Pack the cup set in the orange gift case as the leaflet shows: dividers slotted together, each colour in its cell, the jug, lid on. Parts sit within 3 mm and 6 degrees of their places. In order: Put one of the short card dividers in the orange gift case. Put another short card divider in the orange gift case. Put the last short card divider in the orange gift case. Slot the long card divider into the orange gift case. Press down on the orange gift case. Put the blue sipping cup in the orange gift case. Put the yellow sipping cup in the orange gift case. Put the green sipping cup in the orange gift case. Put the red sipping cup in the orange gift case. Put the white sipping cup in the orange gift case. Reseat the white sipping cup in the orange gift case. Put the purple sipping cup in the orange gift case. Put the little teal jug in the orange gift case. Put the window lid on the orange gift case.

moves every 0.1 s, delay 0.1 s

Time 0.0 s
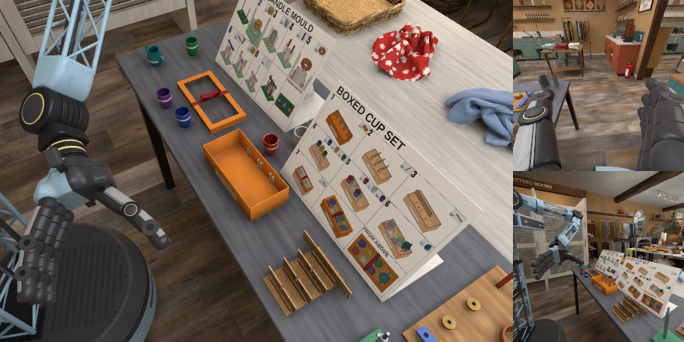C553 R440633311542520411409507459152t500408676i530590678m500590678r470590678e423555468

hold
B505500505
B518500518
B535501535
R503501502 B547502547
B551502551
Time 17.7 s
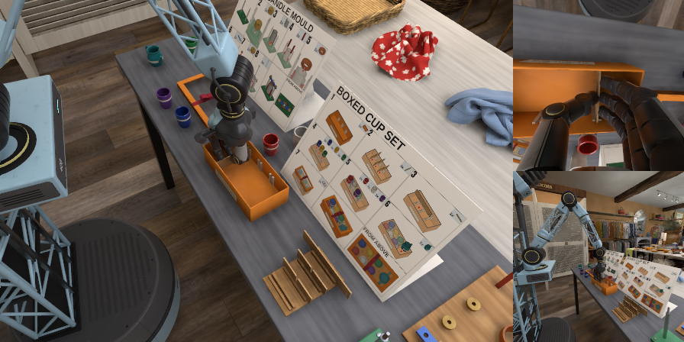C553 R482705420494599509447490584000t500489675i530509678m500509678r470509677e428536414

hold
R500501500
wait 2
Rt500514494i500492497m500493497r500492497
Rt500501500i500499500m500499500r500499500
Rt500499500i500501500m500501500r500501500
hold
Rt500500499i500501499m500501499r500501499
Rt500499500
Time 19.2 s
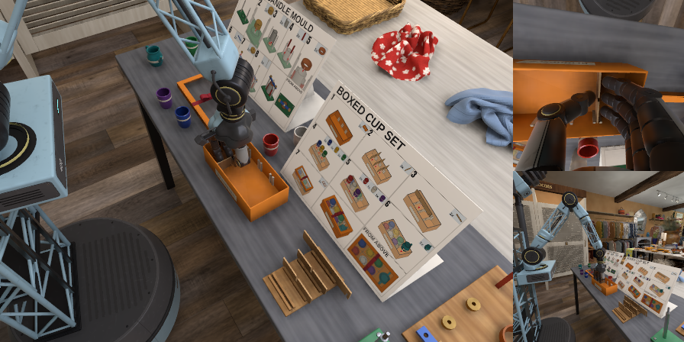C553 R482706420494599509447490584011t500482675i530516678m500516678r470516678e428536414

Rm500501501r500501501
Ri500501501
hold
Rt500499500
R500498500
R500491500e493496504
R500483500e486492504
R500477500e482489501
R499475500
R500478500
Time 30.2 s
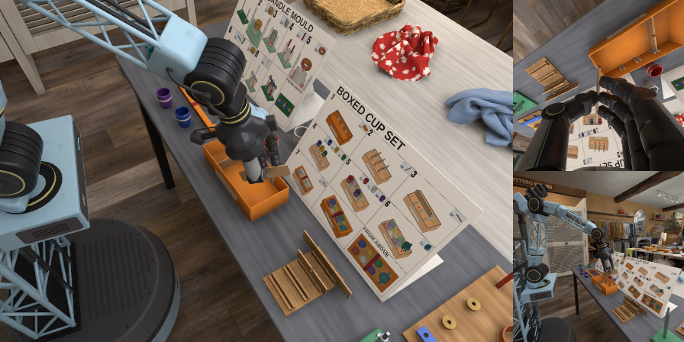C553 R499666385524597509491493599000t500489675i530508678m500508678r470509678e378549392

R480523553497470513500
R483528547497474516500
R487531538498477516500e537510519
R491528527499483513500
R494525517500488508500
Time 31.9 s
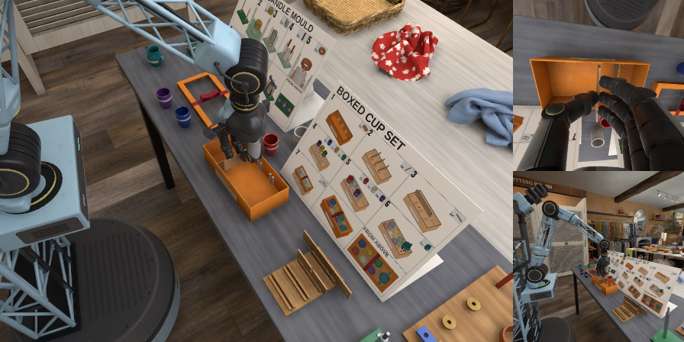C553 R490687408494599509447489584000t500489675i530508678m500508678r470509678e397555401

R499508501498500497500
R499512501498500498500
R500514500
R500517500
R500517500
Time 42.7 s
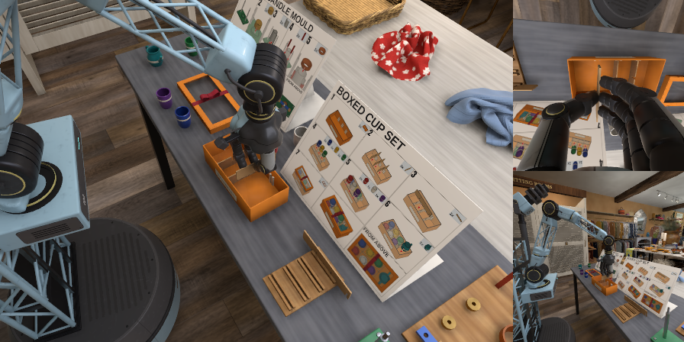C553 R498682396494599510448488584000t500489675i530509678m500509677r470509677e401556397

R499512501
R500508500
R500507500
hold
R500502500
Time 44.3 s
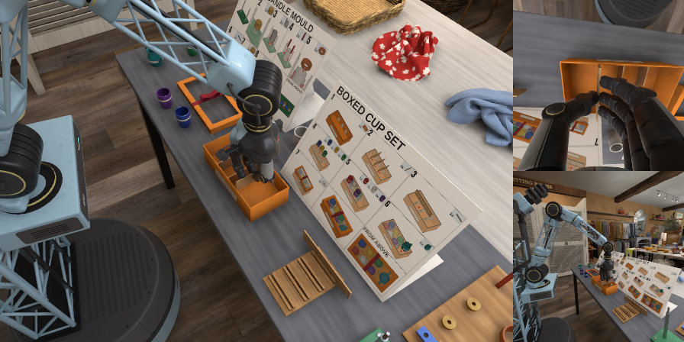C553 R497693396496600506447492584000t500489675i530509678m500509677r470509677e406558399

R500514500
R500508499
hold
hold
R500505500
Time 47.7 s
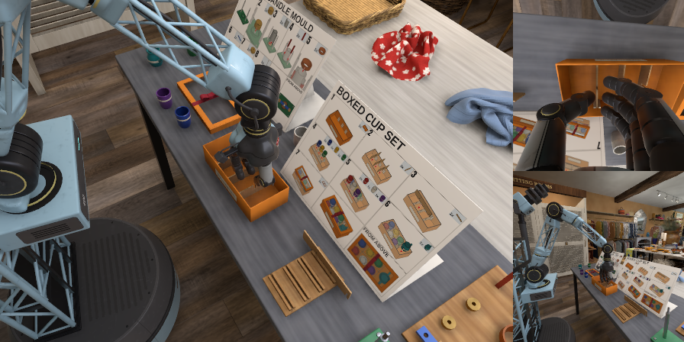C553 R498690397499600507456494590011t500482676i530516678m500516678r470516678e400556399

R503473501503533487500
R503474500505533486500
R504474499507533485500
R505475497508533486500
R505476497509533487500
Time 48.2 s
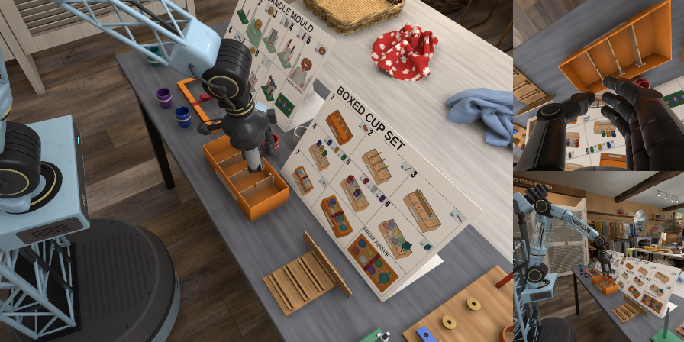C553 R500676396526596508509490599011t500482676i530516678m500516678r470516678e381550396

R506477496511532489500
R506477495512533490500
R507478494513533491500
R507478494514533493500
R508479491515533495500
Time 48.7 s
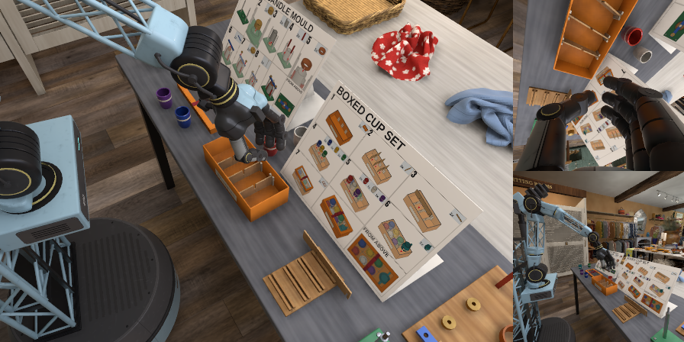C553 R504664394546588505557466575011t500482676i530516678m500516678r470516678e369548392

R509480490516533497500
R509481489516533498500
R510482488516533499500
R510484487516533500500
R511486486516533500500
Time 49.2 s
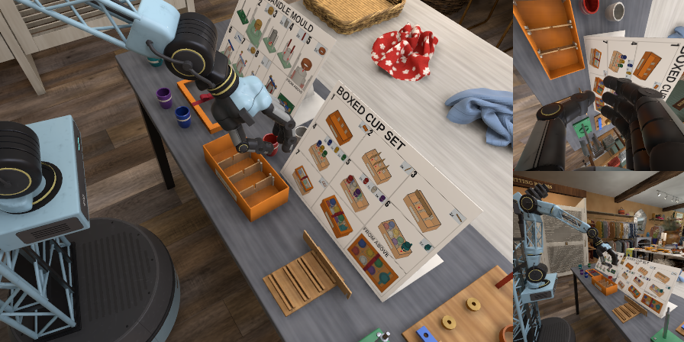C553 R508654388552586500584450521011t500482676i530516678m500516678r470516678e367548391

R510488485515533500500
R510489485515533499500
R511491484516533499500
R512493483516533499500
R512495482516532499500
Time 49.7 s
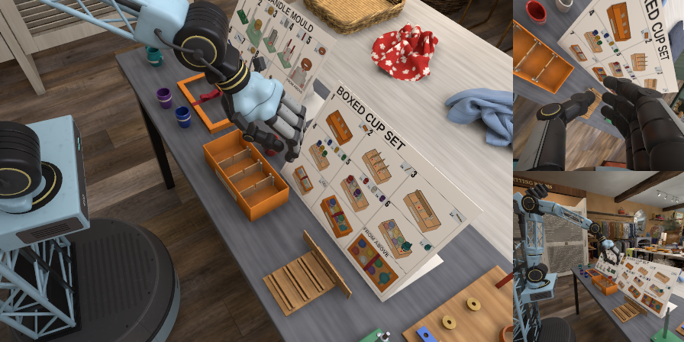C553 R514649381550586495578452459011t500482676i530516678m500516678r470516678e371548392

R512498482516532499500
R512500480516533499500
R513503479516533500500
R514506479515533500500
R515510478515533502500e530506512
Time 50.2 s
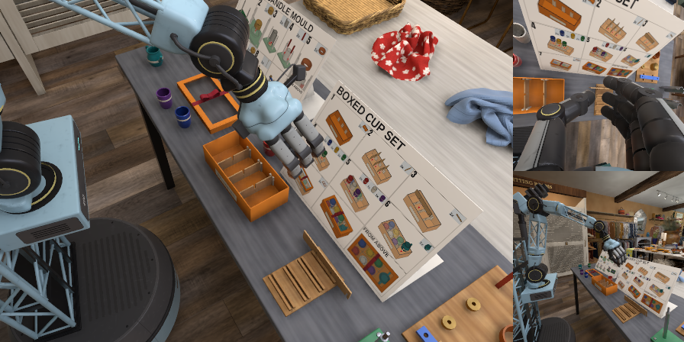C553 R520649371547588491540470413011t500482676i530516678m500516678r470516678e381550394

R515513478515533504500
R516516478515533505500
R516520477514533507500
R516524477513532508500
R517527477512532510500
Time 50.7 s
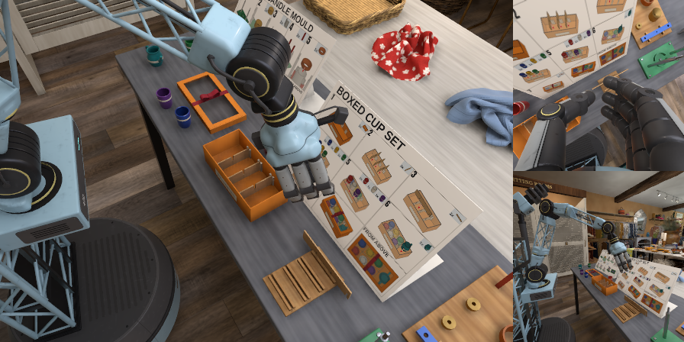C553 R527657360534594491485496401011t500482676i530516678m500516678r470516678e402556400

R517530477510533511500
R517533477509533512500
R516537479508532513500e558535494
R514539480507531513500e553535483
R512540482506528511500e544532480
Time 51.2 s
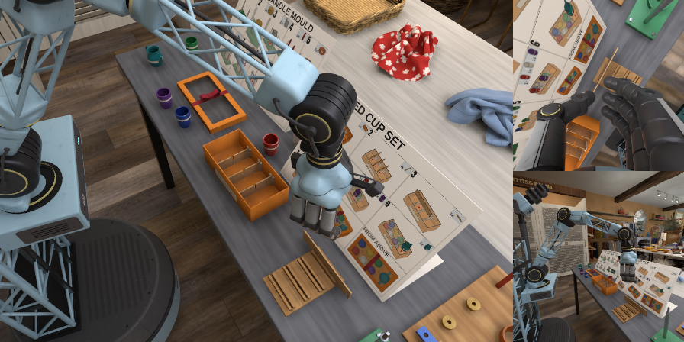C553 R535673349509599495434502425011t500482676i530516678m500516678r470516678e431572399

R510539487504525508500e537530486
R506534491502517504500
R504529496501509501500
R500519498500503500500
R500511499
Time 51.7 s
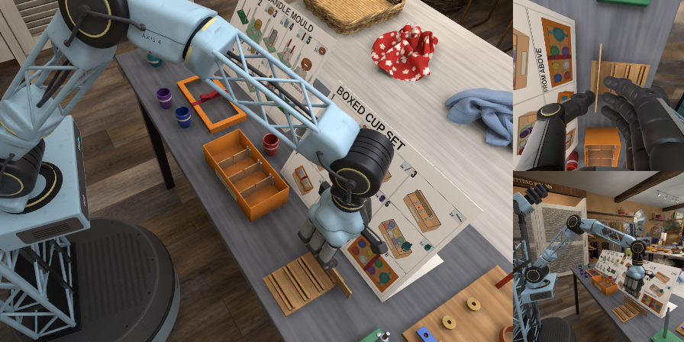C553 R538690344498600499414498449011t500482676i530516678m500516678r470516678e443583395

R500505500
R500503500
hold
hold
hold
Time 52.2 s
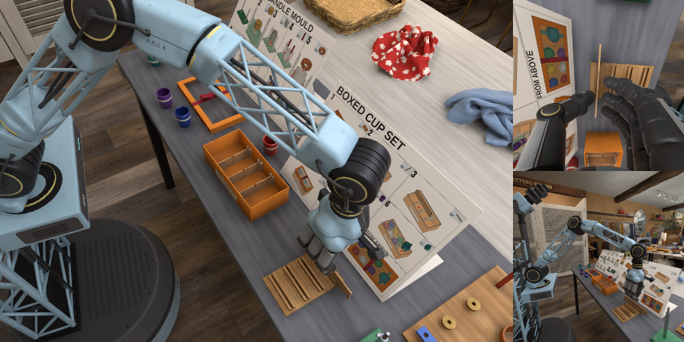C553 R538693343498600499414498449011t500482676i530516678m500516678r470516678e443583396

Rt500499500i500509499r500509500
Ri500514502r500515503
Ri500517504r500517504
Ri500517503r500517503
Ri500518502r500518502
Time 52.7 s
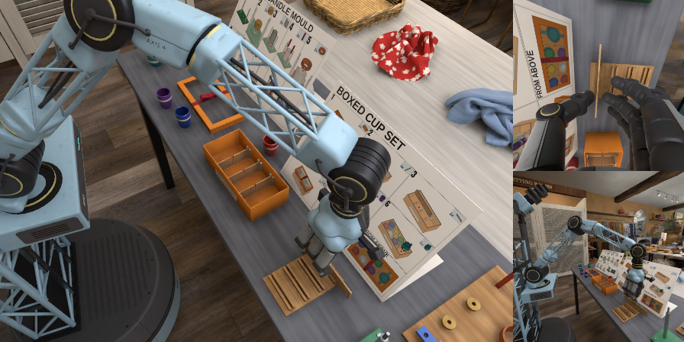C553 R538693343498600499414498449012t500481676i530534681m500516678r470534681e443583396

Ri500518501r500518501
Ri500518500r500518500
Ri500518499r500518499
Ri500518498r500518498
Ri500518497r500518497
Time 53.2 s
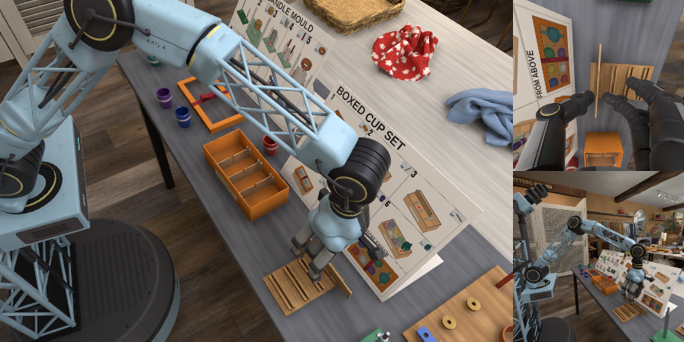C553 R538693343498600499414498449012t500481676i530562681m500516678r470562682e443583396

Ri500518497r500518497
Ri500518496r500518496
Ri500518495r500518495
R500505501500501500500i500518494r500518494
R501513501i500517493r500517493
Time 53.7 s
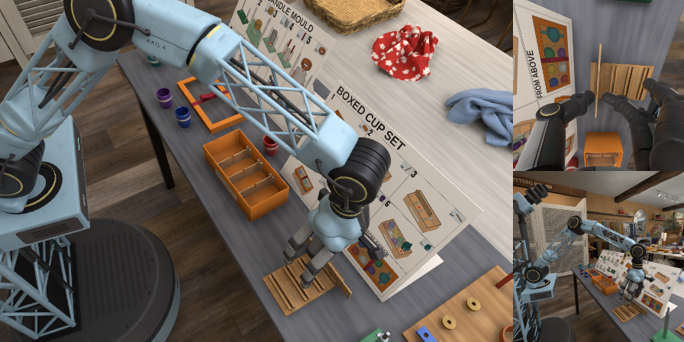C553 R538693343498600499414498449012t500481676i530590675m500516678r470590675e443583396

R501521500500501500500i500517492r500517492
R501524500i500514493r500514493
R500521500i500510495r500511494
R500515500i500507496r500508496
R499509500i500506497r500506497
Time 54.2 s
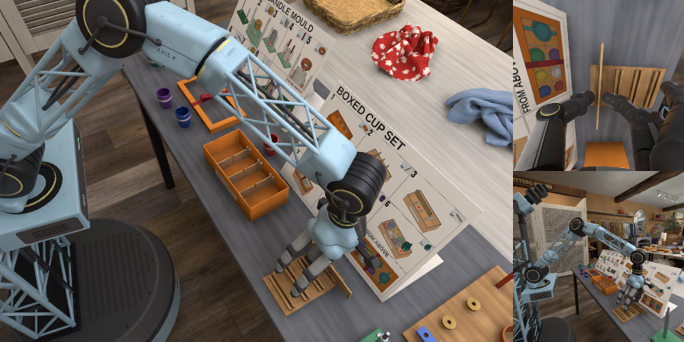C553 R538703344498600499413498450012t500481676i530610666m500516678r470611665e447587396

Ri500505497r500505497
R500501500i500505498r500505497
R500500500i500504498r500505497
Ri500504497r500504497
Rt500506500i500506496m500490497r500504497
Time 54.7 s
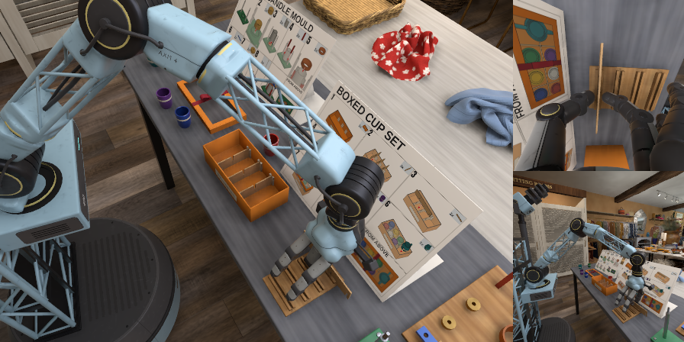C553 R538704344498600499413498450012t500481676i530618662m500516678r470619661e447587396

Rr500504497
Ri500504497m500492498r500503498
Ri500504497m500496499r500503498
Rt500504500m500494499r500503498
Rt500505500m500491498r500503498
Rt500507500m500489497
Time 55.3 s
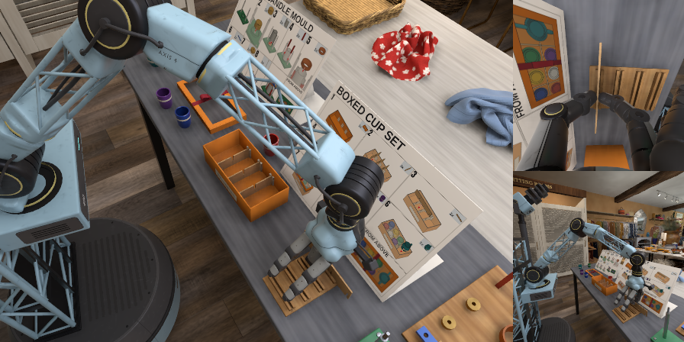C553 R538704344498600499413498450000t500486677i530627655m500508677r470626656e447587396

Rt500507498m500487495
Rt500508497m500486493
Rt500508495m500487493
hold
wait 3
R500488500
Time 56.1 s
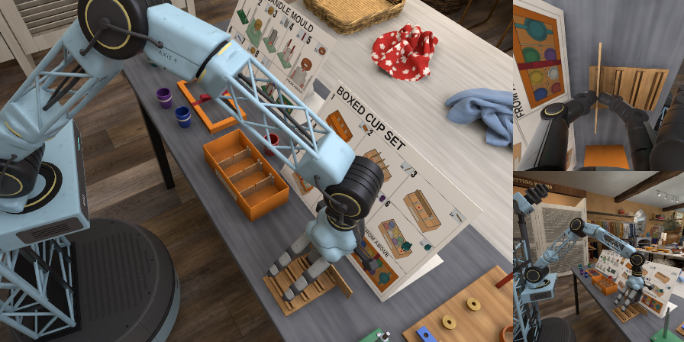C553 R538704344498600499413498450000t500486676i530627655m500507676r470626655e447587396

R500476502500500498500
R496463508498500492500e474475513
R490460516497500487500e458463519
R485460524497500483500
R483464527497499483500
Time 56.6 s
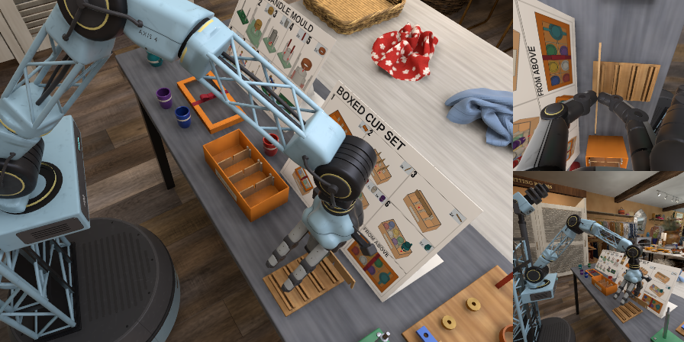C553 R536690348510599496414507450000t500486676i530626655m500507676r470626655e432573401

R481469529497499483500
R477470536498499485500
R472470542499499488500
R468472549501499492500
R465476551502499497500
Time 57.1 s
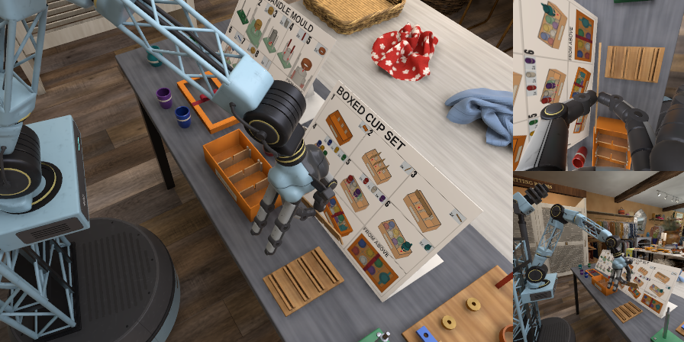C553 R526674365536593494419528448000t500486676i530626655m500507676r470626655e400556405

R462482551503499499500
R461487551503499501500
R460493552503498502500
R460498551504498504500
R460507549503498509500
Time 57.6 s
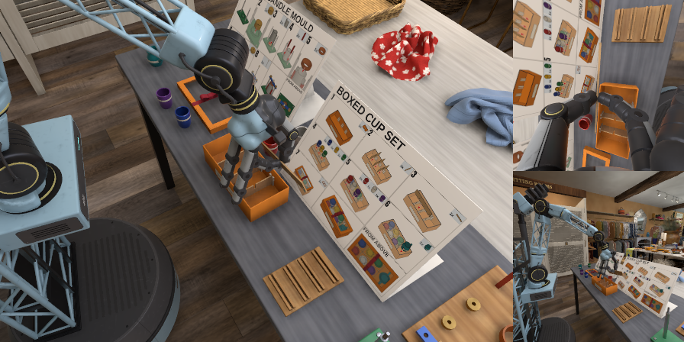C553 R507667391538593499421532448000t500486676i530626655m500507676r470626655e376549400

R461516546502499516500
R467525540500499522500
R473529532499499525500
R481529521498499522500e537513539
R489527512499499515500
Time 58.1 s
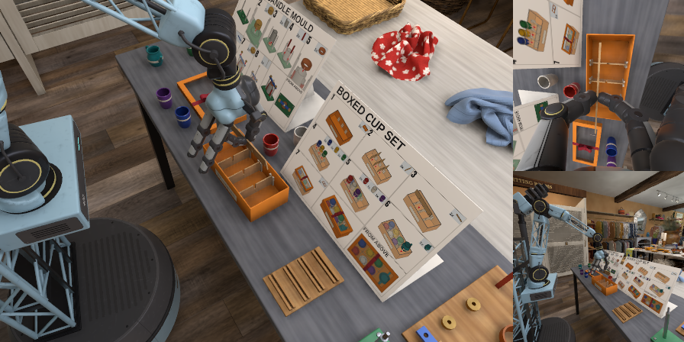C553 R489677411509600500416508447000t500486676i530626655m500507676r470626655e383552409

R495522506499500508500
R499515502500500503500
R500510500
R500507499
R500505499
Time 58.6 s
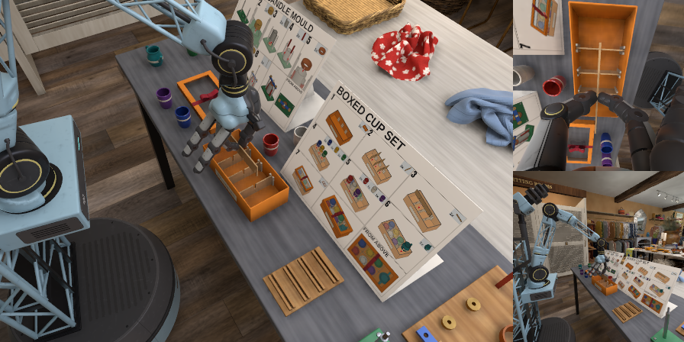C553 R487686414499600499415499447000t500486676i530626655m500507676r470626655e390554415

R500503500
R500502500
hold
hold
hold
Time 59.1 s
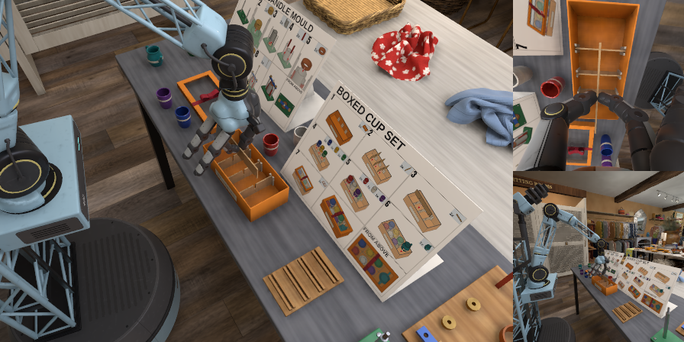C553 R487687414499600499416499446000t500486676i530626655m500507676r470626655e390555415

R499502500
R498506500
R498511500
R499514500
R500516500
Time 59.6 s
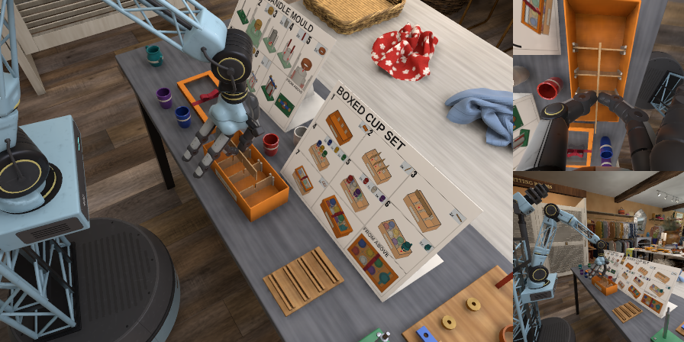C553 R486691414499600499415499447000t500486676i530626655m500507676r470626655e392555417

R500516500
R500516500
R500514500
R500508500
R500503499
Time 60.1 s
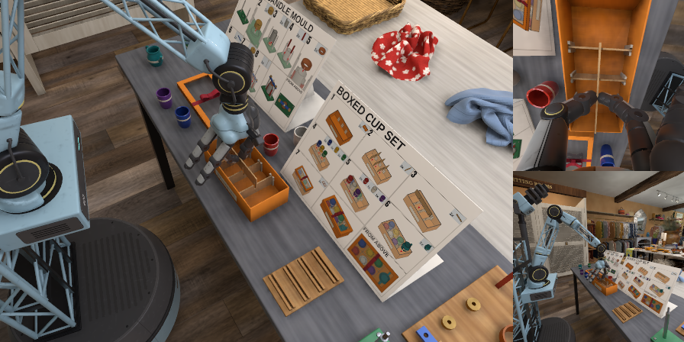C553 R486698414499600499416499447000t500486676i530626655m500507676r470626655e396557419

hold
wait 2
R500505500
R500510500
R499514500
R499514500
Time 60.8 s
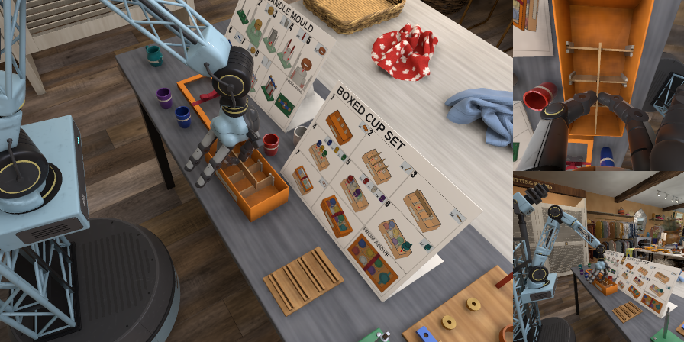C553 R486701413499600499416499446000t500486676i530626655m500507676r470626655e398558420

R499512500
R500509500
hold
R500501500
hold
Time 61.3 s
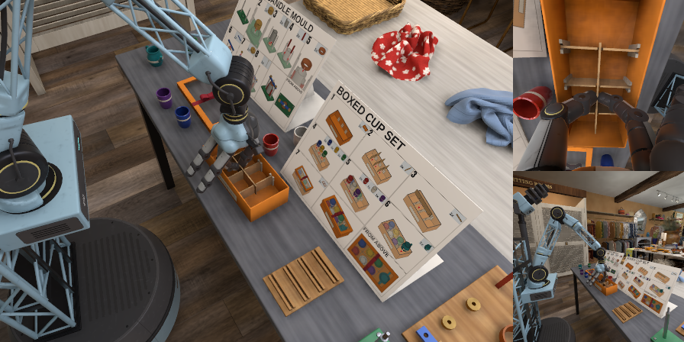C553 R486705413499600499416499446000t500486676i530626655m500507676r470626655e400559422

hold
Rt500490500m500511502
Rt500486499m500510501
Rt500487498m500510501
Rt500495500m500507501
Rt500502501m500505502
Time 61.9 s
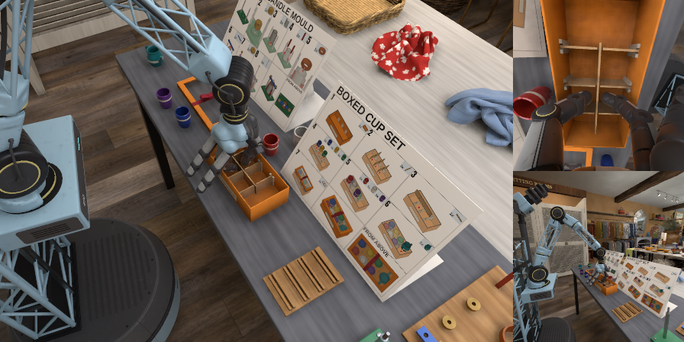C553 R486705413500600499416499447015t500476674i530626655m500514677r470626655e400559421

R500501500t500507502m500506503
Rt500511502m500506503
Rm500504503
Rt500501500m500500501
Rt500497499m500495499
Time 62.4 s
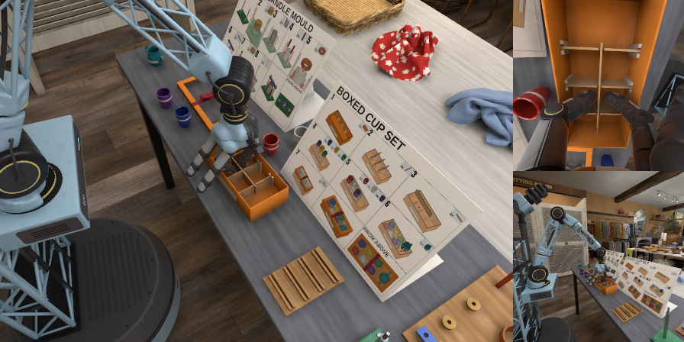C553 R486705414499600499416499447011t500486677i530626655m500520680r470626655e400559422

Rt500495499m500492496
Rm500495497
Rm500500499
R500493500
R500481500m500502501
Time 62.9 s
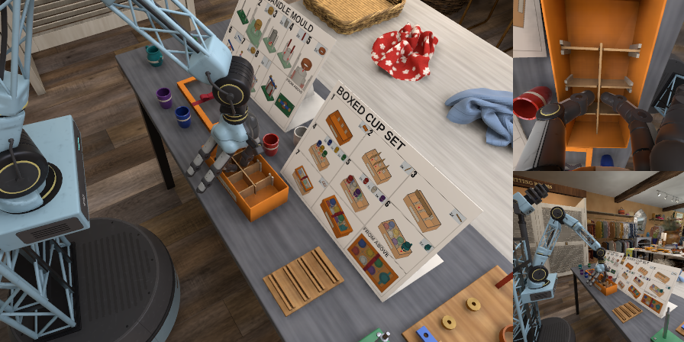C553 R486705413499600499415499447011t500481676i530626655m500515677r470626655e399559421

R500468500501496500500
R499460500501490499500
R498459501501483495500m500501500
R495464503501477489500
R492471505501474484500
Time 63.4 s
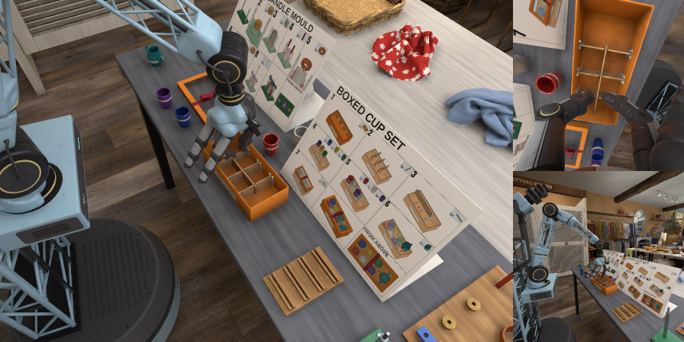C553 R485687414507600501429506430012t500481676i530626655m500516678r470626655e385552410

R490473507500472482500
R489473509497472482500
R488472511494470483500
R486471514492469485500
R483472518489468488500e463499468
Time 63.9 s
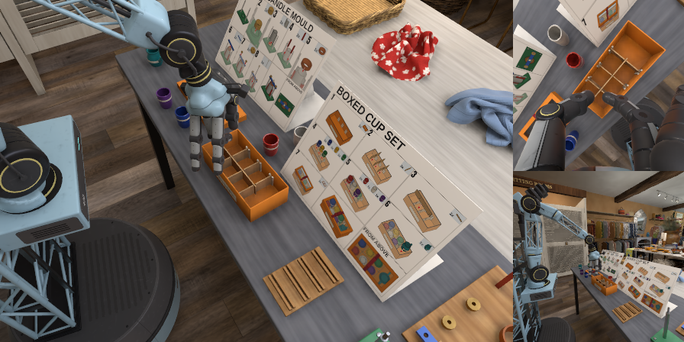C553 R480673419533594506476514404013t500481676i530626655m500517678r470626655e362548389

R482474520487468491500e469500478
R480477523484468494500
R479479526483468497500
R477483527482469498500
R477488528482469499500e490501498
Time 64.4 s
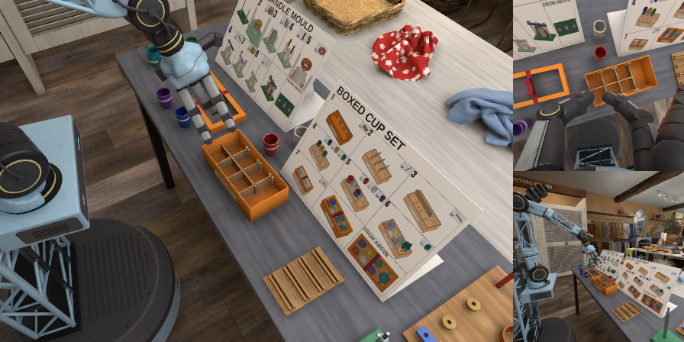C553 R470662431541591502532488406013t500481676i530626655m500517678r470626655e350548380

R475492528481469498500
R474496529481469497500
R471502529482469497500e492500501
R471507527482469498500
R472514526480470500500
